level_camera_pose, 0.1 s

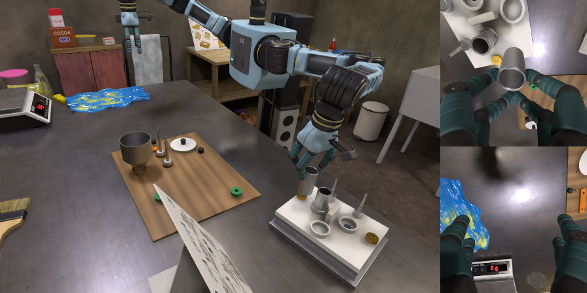R -352 244 1157, 0 100 0, 34 0 -94, 112, tips 19 -66 131, 19 66 131, -19 66 131, -19 -66 131. L 219 376 518, -7 98 17, -88 2 -47, 28, tips 18 20 129, 19 -24 131, -19 -4 130, -19 5 130. Base. Camera 578, 2 53 85, 100 -4 0
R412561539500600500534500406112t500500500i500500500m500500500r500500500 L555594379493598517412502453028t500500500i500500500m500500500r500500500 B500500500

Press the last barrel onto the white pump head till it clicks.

L570594374495598517411503454013t500472486i500546470m500541463r500459463
